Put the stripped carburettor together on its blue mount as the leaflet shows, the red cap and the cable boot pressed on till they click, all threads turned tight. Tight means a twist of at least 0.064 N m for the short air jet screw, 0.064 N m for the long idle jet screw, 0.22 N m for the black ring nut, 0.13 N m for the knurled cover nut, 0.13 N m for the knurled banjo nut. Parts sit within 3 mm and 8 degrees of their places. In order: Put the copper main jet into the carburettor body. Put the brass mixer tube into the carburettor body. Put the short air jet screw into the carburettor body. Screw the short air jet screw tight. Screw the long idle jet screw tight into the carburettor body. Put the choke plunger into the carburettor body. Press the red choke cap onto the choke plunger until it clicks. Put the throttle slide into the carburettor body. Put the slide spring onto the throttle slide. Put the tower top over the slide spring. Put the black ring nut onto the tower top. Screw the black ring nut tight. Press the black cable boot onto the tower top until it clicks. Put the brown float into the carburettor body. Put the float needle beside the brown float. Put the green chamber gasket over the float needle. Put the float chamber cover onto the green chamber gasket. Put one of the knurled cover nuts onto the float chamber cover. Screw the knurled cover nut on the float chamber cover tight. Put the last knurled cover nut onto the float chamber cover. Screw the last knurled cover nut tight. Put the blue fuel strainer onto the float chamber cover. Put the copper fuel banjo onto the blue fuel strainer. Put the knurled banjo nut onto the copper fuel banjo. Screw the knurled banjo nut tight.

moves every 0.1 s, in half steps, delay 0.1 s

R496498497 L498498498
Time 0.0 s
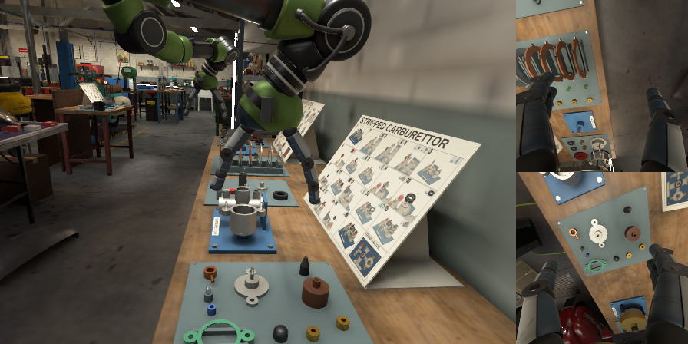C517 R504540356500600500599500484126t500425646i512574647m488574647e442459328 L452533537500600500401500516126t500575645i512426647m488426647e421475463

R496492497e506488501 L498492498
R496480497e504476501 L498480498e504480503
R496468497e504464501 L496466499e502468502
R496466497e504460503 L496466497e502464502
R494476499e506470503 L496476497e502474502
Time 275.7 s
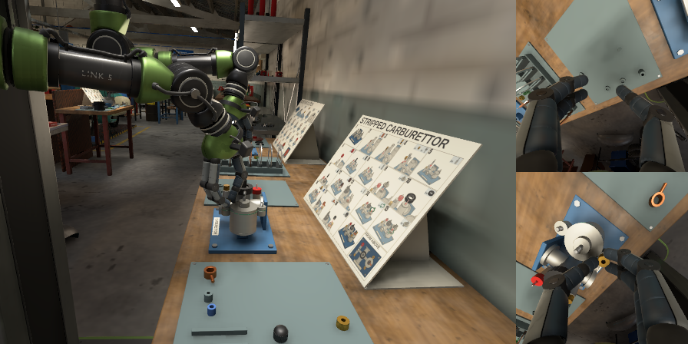C517 R487560395509600501428507431007t500487645i512511646m488511646e397487337 L488549468514597519443524421040t500529646i512472646m488472646e405489458

R498496500500502498500t500499500i500500499m500500499
R498496500498478498500t500498500i500502500m500501500
R498498500494448500500t500497500i500503500m500503500
R498498500492424500500
R498498502490406499500
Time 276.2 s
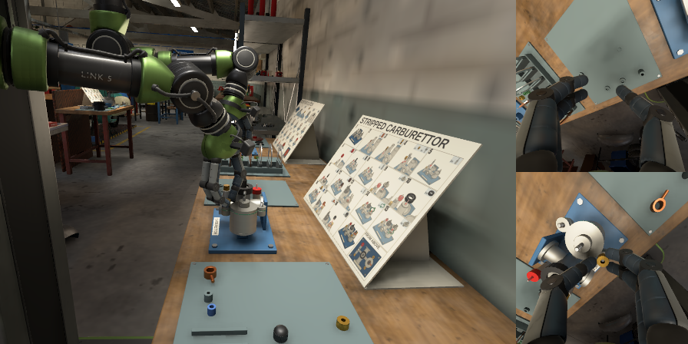C517 R486560394510600500447505416014t500483645i512514646m488514646e398487339 L487549468514597519443524421040t500529646i512472646m488472646e405489458

R496498502490396497500
R498498502490390497500m500501500
R498498502490390499500i500501500m500501500
R498498500490390501500m500501500
R498498500490402501500t500505500i500497501m500495500
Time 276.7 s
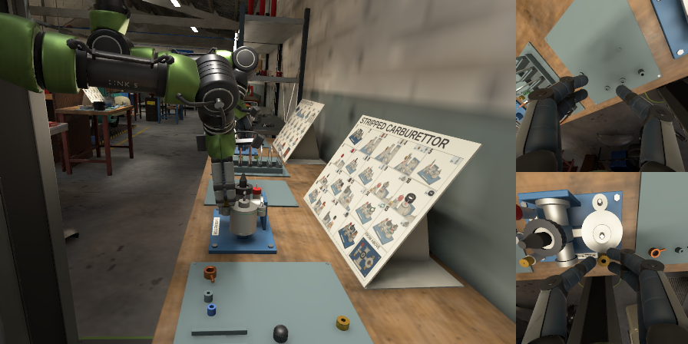C517 R486560395511599501528497404015t500483645i512515646m488516646e406488345 L487549468514597519443524421040t500529646i512472646m488472646e404489458

R498500498494436502500m500495500
R498502498t500505500i500496500m500498500
R498502498498492500500t500499500i500494500m500501500
R498502500500510500500t500504499i500497499m500496499
R498502500504546500500t500509496i500494497m500492497
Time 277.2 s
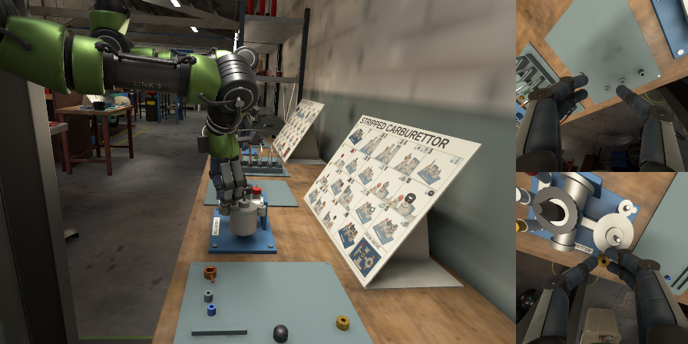C517 R486560395511599501552495415010t500486646i512512647m488514647e411489347 L487549468514597519443524421040t500529646i512472646m488472646e404489458

R500502500508582500500t500510496i500494497m500491497
R500500500510602501500t500510496i500493497m500491497
R498500498512610501500t500511495i500493497m500490496
R498500498512610499500t500512495i500492497m500489496
R498500498512608499500
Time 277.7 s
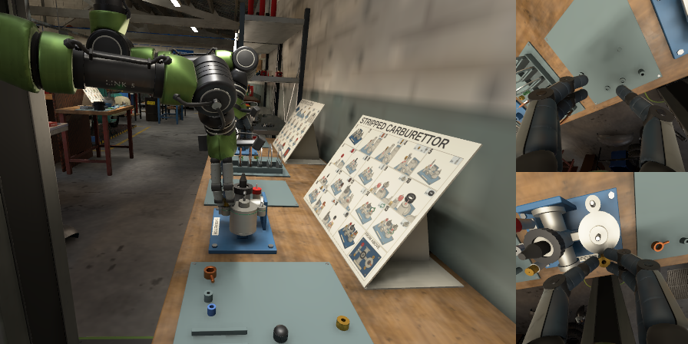C517 R487560395510600500481502402007t500488645i512511646m488512646e401488342 L487549468514597519443524421040t500529646i512472646m488472646e404489458

R498500498510600499500
R498500498510592499500
R498498500508568498500
R498498500506538498500
hold
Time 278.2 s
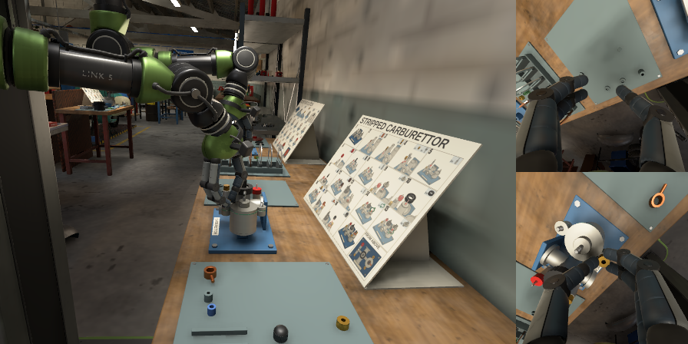C517 R487560395509600501427507432007t500487645i512510646m488512646e397487337 L488549468514597519443524421040t500529646i512472646m488472646e404489458

hold
R498500500500500498500t500511495i500495498m500492497
Rt500509497i500497499m500493498
hold
Rt500508497
R498498500t500504498i500498499m500496499
Rt500500499i500499500m500500499
R496498500498480500500t500499500i500501500m500501500
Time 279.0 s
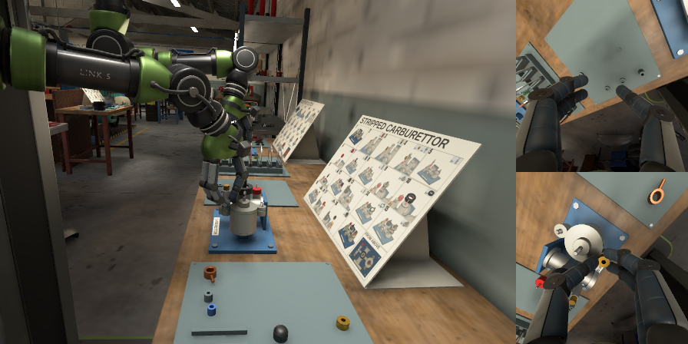C517 R487560395510599501427508433009t500486645i512511646m488513647e397486337 L487549468514597519443524421040t500529646i512472646m488472646e405489458

R496498500494452500500t500498500i500503500m500503500
R496498502492424500500t500498500i500504500m500503500
R496498502490406499500
R498498502490396499500t500499499
R498498502490392497500
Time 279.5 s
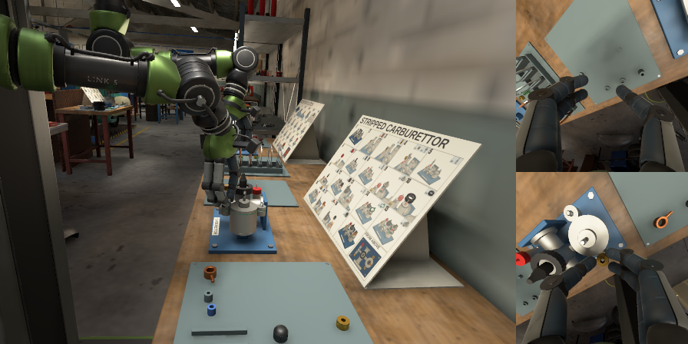C517 R486560395510599499475502403015t500483645i512515646m488516646e400487341 L487549468514597519443524421040t500529646i512472646m488472646e405489458

R500496502492390500500
R498498500490390499500i500501500
R498498500490398499500t500503500i500496500m500495500
R496500498492432502500t500503501
R498502498t500503501i500496500
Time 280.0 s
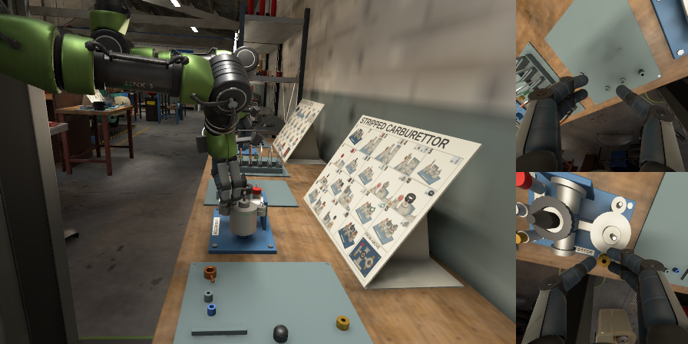C517 R486560395511599501551495414012t500485645i512514647m488514647e410489346 L488549468514597519443524421040t500529646i512472646m488472646e404489458

Rt500504500i500501500m500501500
R498502500500508500500t500505500i500501500
R498500500504542500500t500503499i500496499m500496499
R500500500508578500500t500507496i500491497m500491497
R502500498510602501500t500511495i500488496m500488496
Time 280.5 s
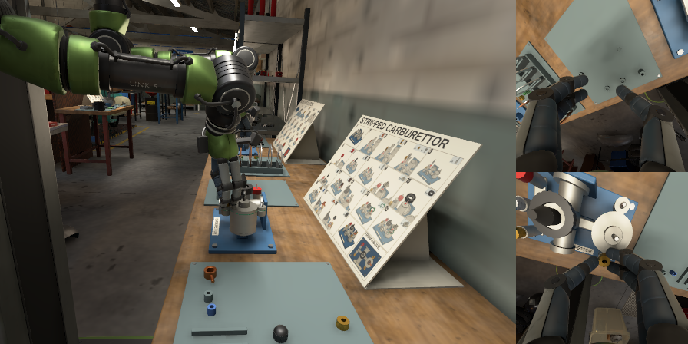C517 R486560395510599500533497406008t500487645i512513647m488512646e408489346 L487549468514597519443524421040t500529646i512472646m488472646e404489458

R500500498512608499500t500511495
R500498498512610499500t500510496i500491497m500492497
R500498498512608499500t500512495
R500500498510600499500
R500498498510592499500
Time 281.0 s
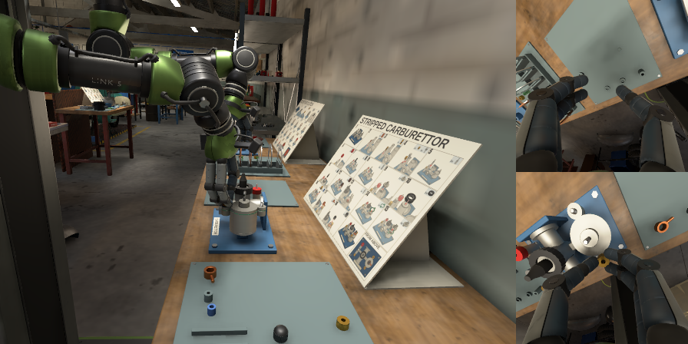C517 R486561395509600500451504413007t500487645i512511646m488510646e398487340 L487549468514597519443523421040t500529646i512472646m488472646e405489458

R500498500508570496500
R500498500506540496500
Rt500506498i500496499m500496499
R498496500t500499500i500499500m500499500
R498496500498484500500t500498500i500501500m500501500
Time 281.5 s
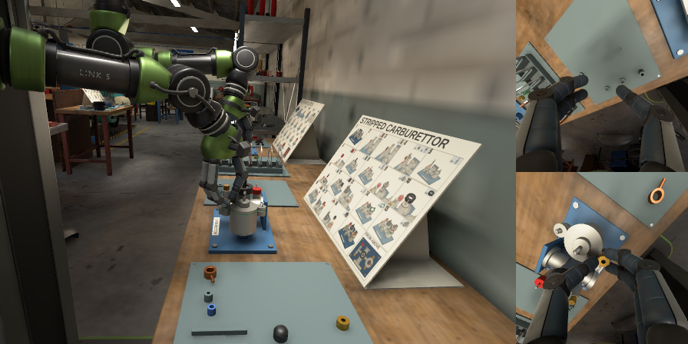C517 R487560395510599501427508433009t500486645i512512647m488511646e397486337 L487549468514597519443524421040t500529646i512472646m488472646e405489458

R498498500494454500500t500497500i500503500m500503500
R498498500492428500500
R498498500490408499500
R498498502490396499500
R498498502490390499500i500501500m500502500
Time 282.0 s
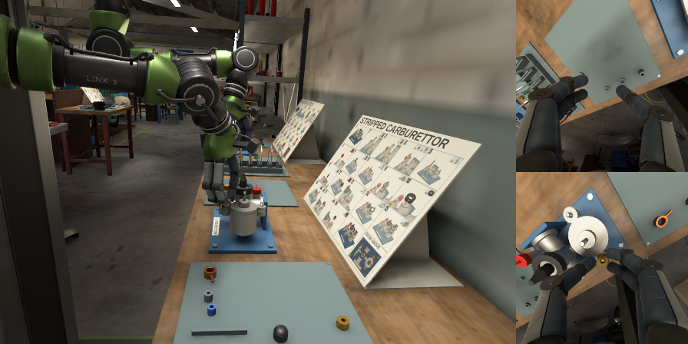C517 R486560395510599500473502404014t500483646i512515647m488514646e400487341 L487549468514597519443524421040t500529646i512472646m488472646e405489458

R498498502490390499500
R496498500490390499500i500501500
R496498500490396499500t500504500i500495500m500496500
R496500498492428502500t500505500
R498502498t500505500i500494500m500495500
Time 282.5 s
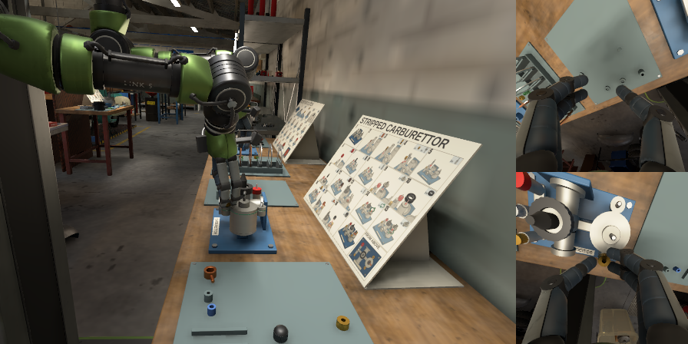C517 R486560395511599501550495413011t500486646i512513647m488514647e410489346 L488549468514597519443524421040t500529646i512472646m488472646e404489458

R498502500498490502500t500501500i500498500m500499500
R498502500500504500500t500505498i500495498m500496499
R498502500504538500500t500510495i500492496m500493497
R500502500508576500500t500513494i500489495m500490496
R500500500510600501500m500490496
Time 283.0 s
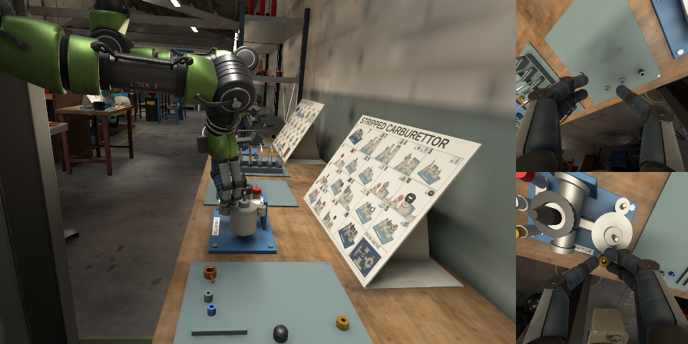C517 R486560395510599501535497406007t500488645i512511646m488513647e408489346 L487549468514597519443524421040t500529646i512472646m488472646e404489458

R500500498512608501500t500511495i500491496m500490496
R500500498512610501500
R500500498512610499500
R498500498510602499500
R498500498510594499500
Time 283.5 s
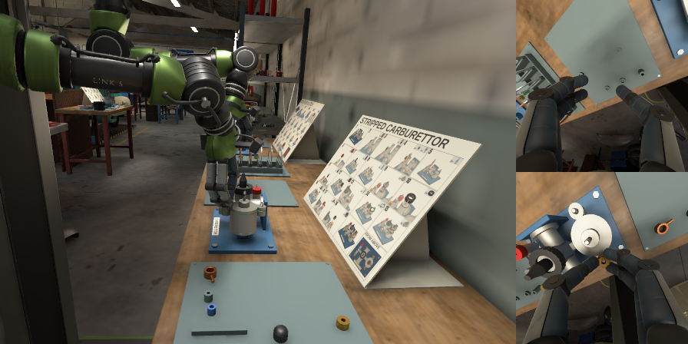C517 R487561395509600500453504412007t500487645i512510646m488512646e399487340 L487549468514597519443524421040t500529646i512472646m488472646e405489458

R498498500508574498500i500493498
R498498500506544496500
hold
hold
hold
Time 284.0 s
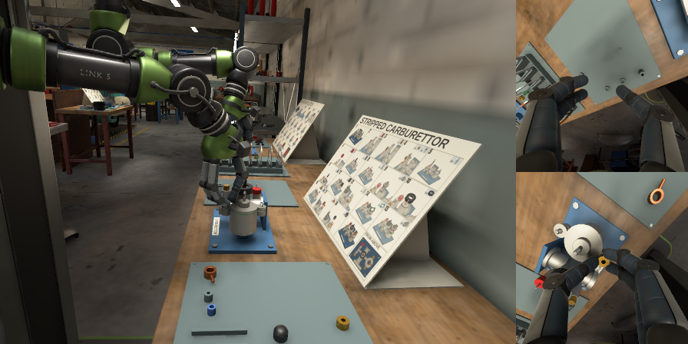C517 R487560395510599501427508433007t500487645i512510646m488512646e397486337 L488549468514597519443524421040t500529646i512472646m488472646e405489458

R498498500t500510496i500494498m500493498
R498496500500494500500t500504499i500498499m500497499
R496498500496470500500t500499500i500501500m500501500
R496498500494440500500t500498500i500502500m500502500
R496498500492416500500t500497500i500503500m500503500
R498498502492402500500t500499499
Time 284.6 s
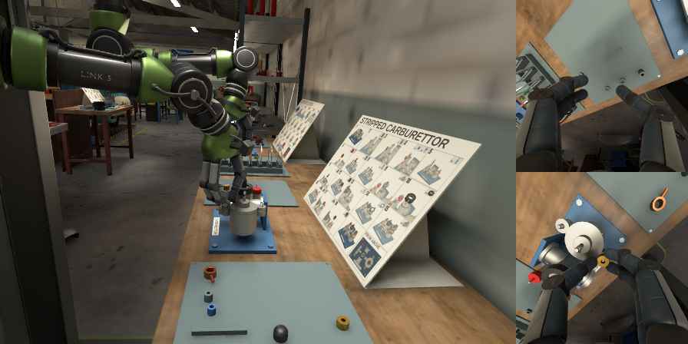C517 R486560394510599500444506417012t500484646i512512646m488513646e398487339 L488549468514597519443524421040t500529646i512472646m488472646e405489458

R498498504490394499500
R498498502490390497500
R498498500490390499500
R498498500490390499500
R498498500490410499500t500503501m500496500
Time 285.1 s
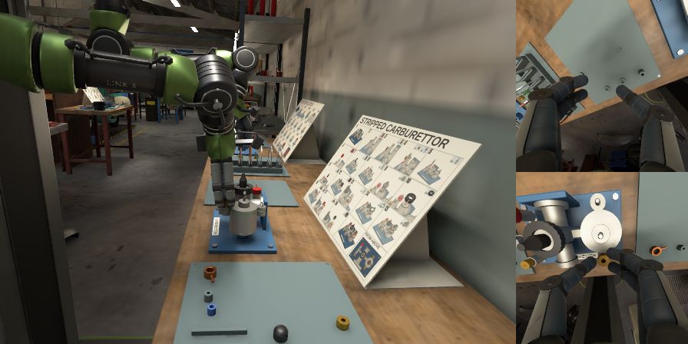C517 R486560395511599501524498403015t500483645i512515647m488515646e407489345 L488549468514597519443524421040t500529646i512472646m488472646e404489458

R498500498494448500500
R498502498t500504500m500501500
Rt500505500m500502500
R498500500502520502500t500503499i500498499m500497499
R500500500506558502500t500505497i500495498m500494498
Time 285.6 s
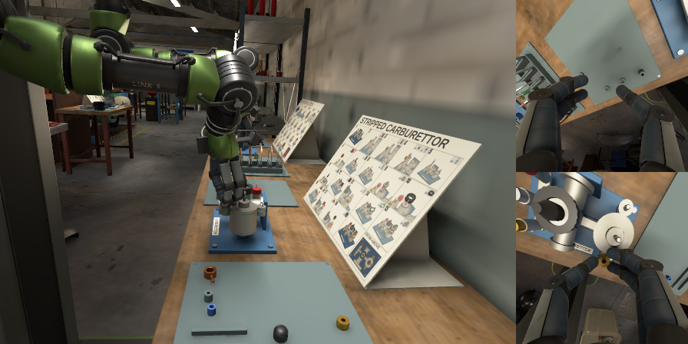C517 R486560395511599501553495415011t500487646i512515647m488515647e410489347 L487549468514597519443524421040t500529646i512472646m488472646e404489458

R500500498508590500500
R502500498510606501500t500506497i500495498m500494498
R500498498512608499500t500507497i500495498
R500498498512610499500t500509497i500495499m500494499
R500498498510604499500t500510496i500494498m500494498
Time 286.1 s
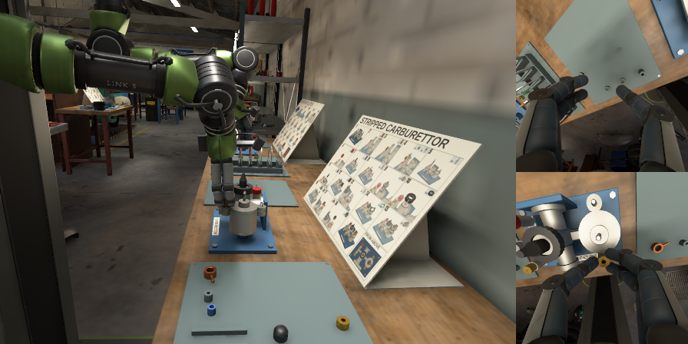C517 R486561395510600500484502401008t500487645i512512645m488512646e400487342 L487549468514597519443524421040t500529646i512472646m488472646e404489458

R500500498510596499500t500512495i500493498m500493498
R500498498510586499500t500513495
R500498500508558496500
R498498500504528496500t500510496i500495498m500494498
R498498500500508498500t500503499i500498499m500498499
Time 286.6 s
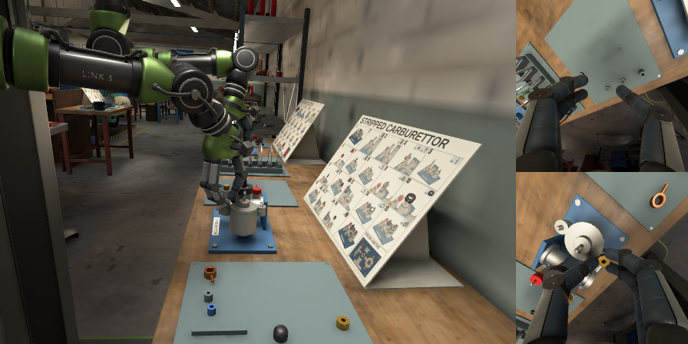C517 R487561395510600501428508431007t500488645i512512646m488512646e397486337 L488549468514597519443524421040t500529646i512472646m488472646e405489458

R498496498498498500500t500499500i500500499m500501500
R498496498496472500500t500498500i500501500m500502500
R496498498494444500500t500498500i500502500m500502500
R496498500492418500500
R498498502492404500500t500499499i500501500
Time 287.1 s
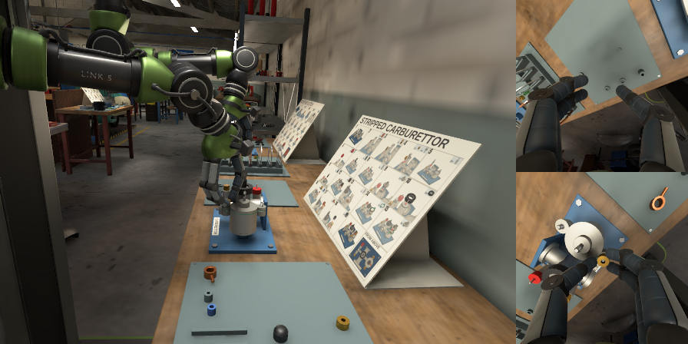C517 R486560394510600500443506418013t500484645i512514646m488514646e398487339 L488549468514597519443524421040t500529646i512472646m488472646e405489458

R498498502490394499500
R498498502490390497500
R498498502490390499500m500501500
R498498500490390499500t500500501i500501501m500502500
R498498500492408502500t500503501i500497501m500496500
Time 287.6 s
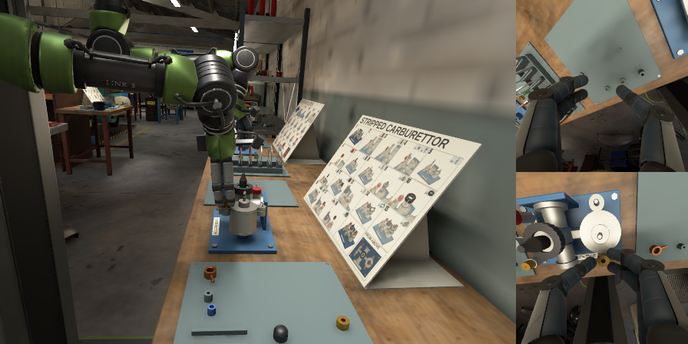C517 R486560395511599501522498403014t500483645i512515646m488515646e407488345 L488549468514597519443524421040t500529646i512472646m488472646e404489458

R498500498494444502500
R498502498496476502500t500505500i500495500m500501500
R498502500498494500500t500505500i500494500m500502500
R498502500500516500500t500503499i500498499m500497499
R498502500504554500500t500506497i500496498m500491498
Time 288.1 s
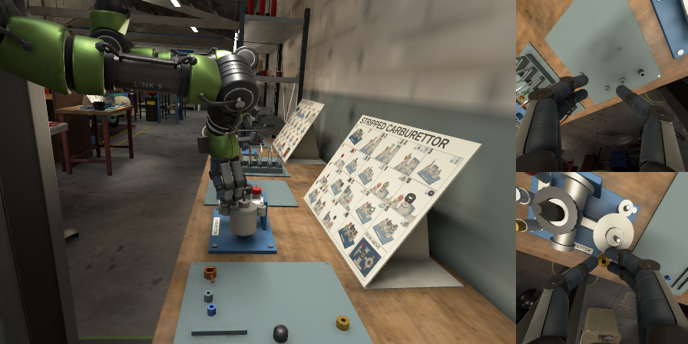C517 R486560395511599501553495415009t500487646i512512648m488515647e411489347 L487549468514597519443524421040t500529646i512472646m488472646e404489458

R498500498508588500500t500508495i500493496m500489496
R500500498512604501500t500509495i500492496m500489496
R500500498512610499500t500510496m500489496
R498498498512610499500t500511495i500493497
R498498498512606499500
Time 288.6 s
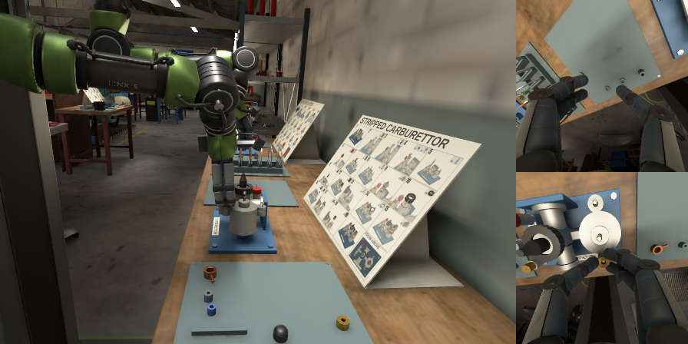C517 R487561395510600500486501401007t500487645i512510645m488512646e401488342 L487549468514597519443524421040t500529646i512472646m488472646e404489458

R498498500512598499500t500512495
R498498500510588499500
R498498500508562498500
R498498500504532496500
hold
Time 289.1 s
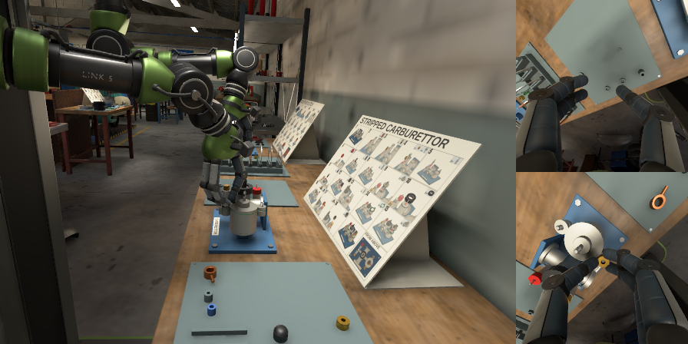C517 R487561394509600501428507431007t500487645i512510645m488511646e397486337 L488549468514597519443524421040t500529646i512472646m488472646e404489458

hold
hold
R498496502t500510496i500495498m500492497
R498496500500496500500t500504499i500498500m500497499
R498496500496470500500t500499500i500501500m500501500
R496496500494440500500t500498500i500502500m500502500
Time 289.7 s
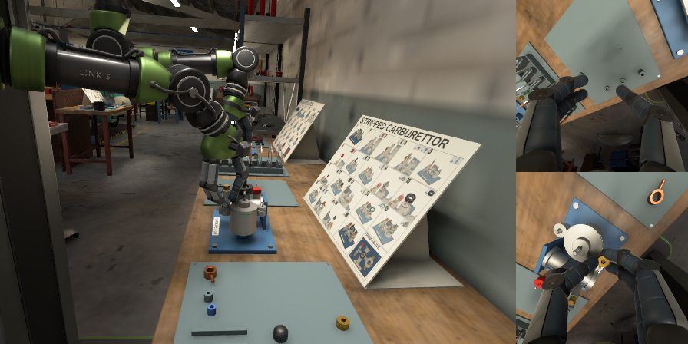C517 R487560394510599500428508431008t500486645i512511646m488512646e397486337 L488549468514597519443524421040t500529646i512472646m488472646e405489458

R496498502492416500500t500498500i500503500m500502500
R498498502492402500500m500502500
R498498502490394499500
R498498502490390499500
R498498502490390499500t500500499
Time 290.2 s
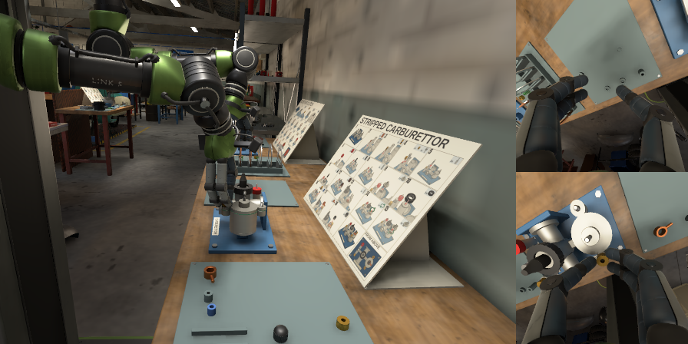C517 R486560395511599500490501401014t500483645i512514646m488515646e402488343 L487549468514597519443524421040t500529646i512472646m488472646e404489458

R498498500490390499500t500501499i500499499
R498498500492410500500t500504500i500501500m500496500
R498500498494448500500t500503501
R498502498t500503501m500501500
Rt500499501m500499500
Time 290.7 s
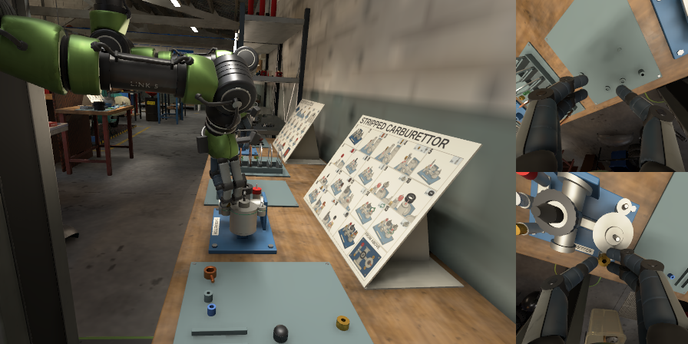C517 R486560395511599502553495415011t500486645i512515646m488513647e410489347 L488549468514597519443524421040t500529646i512472646m488472646e404489458

R500502500500520502500t500504498i500497499m500496498
R500502500506558502500t500508496i500494498m500492497
R500500500510590501500t500506497i500496499m500494498
R500498498510606499500t500506497i500496499m500494498
R500498498510608499500t500507497i500496499m500493498
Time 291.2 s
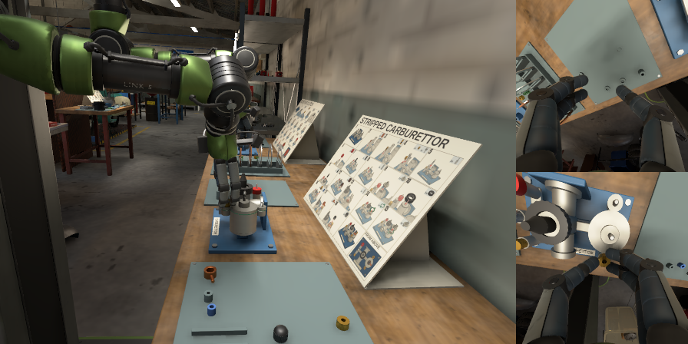C517 R486561395510600501518499402008t500487645i512513646m488512646e404488344 L488549468514597519443524421040t500529646i512472646m488472646e404489458

R500500498512608499500t500509496i500495498
R500500498512604499500t500510496i500495498m500493498
R500500498510596499500t500512495i500494498m500492497
R500498498510586499500
R500498498506558498500
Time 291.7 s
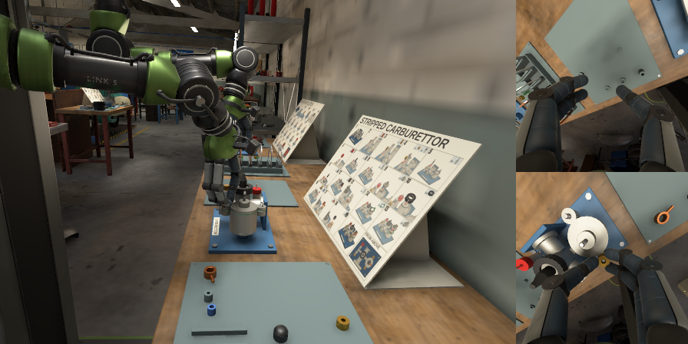C517 R487561395509600500441506420007t500487645i512512645m488511646e398487338 L487549468514597519443524421040t500529646i512472646m488472646e405489458

R498498500504528498500t500508497i500497499m500495499
R498496500t500503499i500499500m500498500
R498496498500498498500t500499500i500501500m500501500
R498498498496474500500t500498500i500502500m500501500
R496498500494444500500m500501499
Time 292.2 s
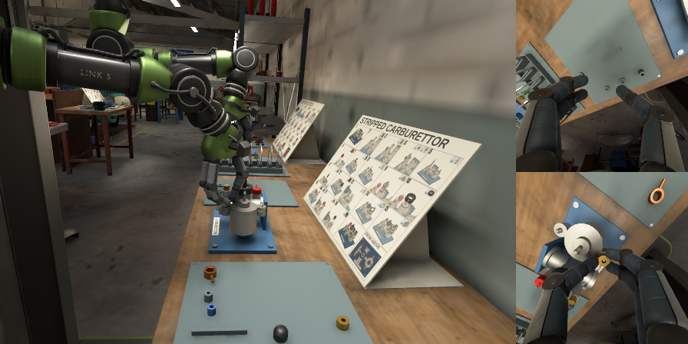C517 R487560395510599501428508431010t500486645i512514646m488512646e397486337 L488549468514597519443524421040t500529646i512472646m488472646e405489458

R496498500492418500500
R498498502492402500500i500499500
R498498502490394499500m500501500
R498498502490390497500
R498498500490390499500
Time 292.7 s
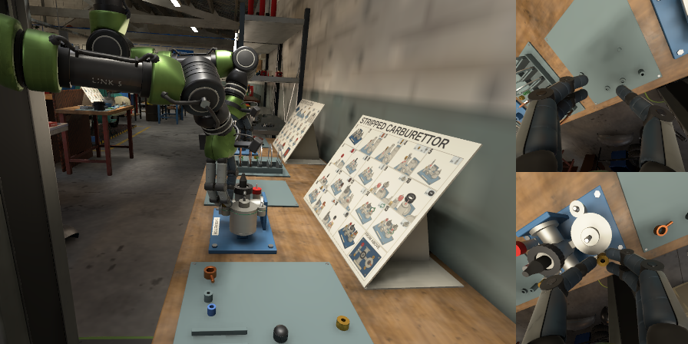C517 R486560395510599500488501401012t500484645i512514646m488513646e402488343 L488549468514597519443524421040t500529646i512472646m488472646e405489458

R498498500490390499500
R498498500490408501500t500504501i500497501m500497501
R498500500494444500500i500502501m500502501
R498502500t500504500
Rt500503498i500497499m500497499
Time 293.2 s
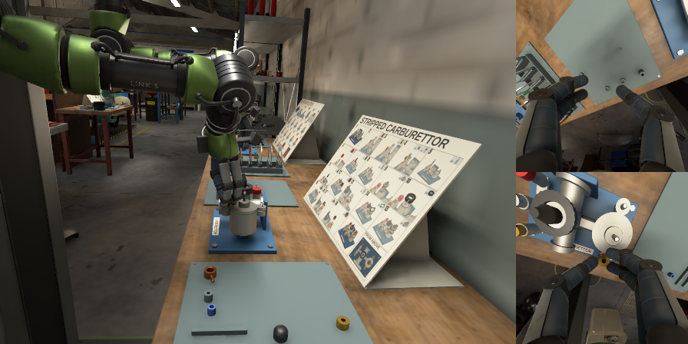C517 R486560395511599501553495415011t500487646i512514647m488514647e410489347 L488549468514597519443524421040t500529646i512472646m488472646e404489458

R498502498500516502500t500507496i500493497m500491497
R500502498504554502500t500510494i500489496m500488495
R500500498508586500500t500510495i500491497m500489496
R500500498512604501500t500509496i500494498
R498498498512610499500t500511496
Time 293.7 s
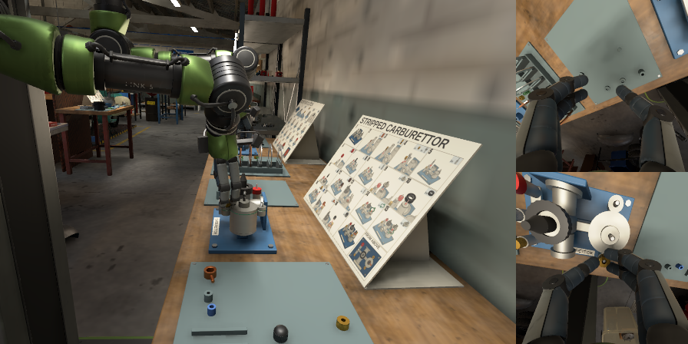C517 R486561395510599500521498402007t500488644i512511645m488513646e405488344 L488549468514597519443523421040t500529646i512472646m488472646e404489458

R498498498512612499500
R498500498512606499500
R498500498510598499500
R498500498510588499500
R498498500508562498500
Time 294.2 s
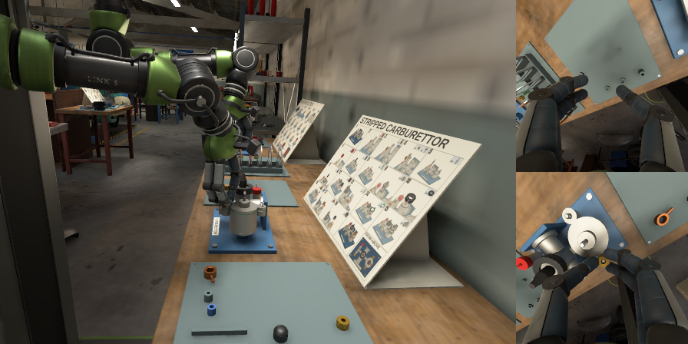C517 R487561395509600500442505419007t500487645i512511645m488512646e398487338 L488549468514597519443523421040t500529646i512472646m488472646e405489458

hold
R498500500502510498500
Rt500510496i500496499m500492497
Rt500508497i500498500m500494498
Rt500507498
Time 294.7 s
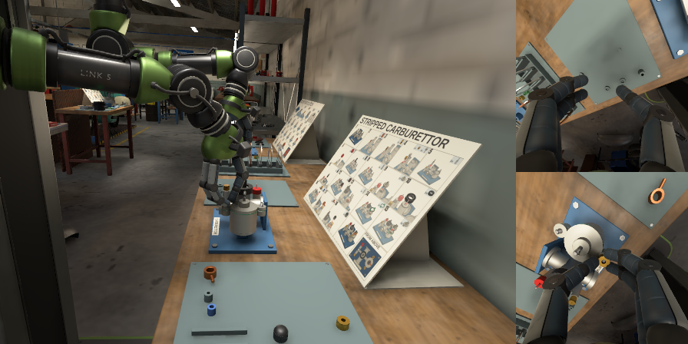C517 R487561395510599501427508432007t500487645i512511646m488512646e397486337 L488549468514597519443524421040t500529646i512472646m488472646e405489458

R498498500t500503499i500499499m500497499
R498496500t500499500i500500499m500501500
R496498500496476500500t500498500i500501500m500502500
R496498500494446500500i500502500m500502500
R496498500492420500500t500499499
R498498502492404500500
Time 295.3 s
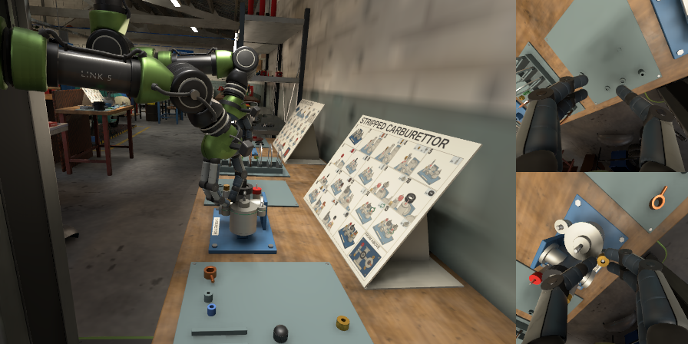C517 R486560394510600500442506419013t500484645i512513646m488515646e398487339 L488549468514597519443524421040t500529646i512472646m488472646e405489458

R498498502490394497500
R498498502490390497500
R498498502490390499500
R498498500490390499500
R498498500490404499500t500502501i500502501m500496500
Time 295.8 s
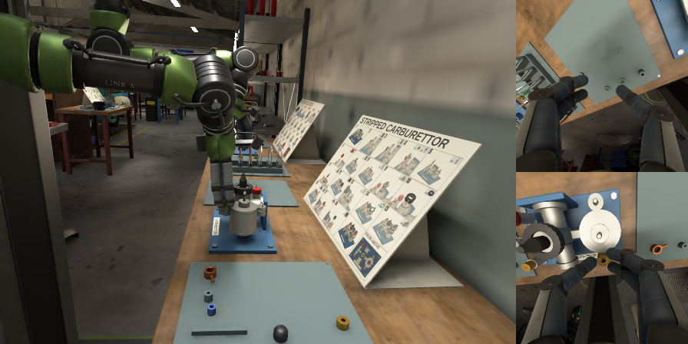C517 R486560395511599501521498402014t500484644i512515646m488515646e407488345 L487549468514597519443524421040t500529646i512472646m488472646e404489458

R498500498494440502500
Rt500503501m500496500
Rt500504500m500501500
R498502500500514500500t500501500i500499500m500499500
R500502500504550500500t500504498i500497499m500496499
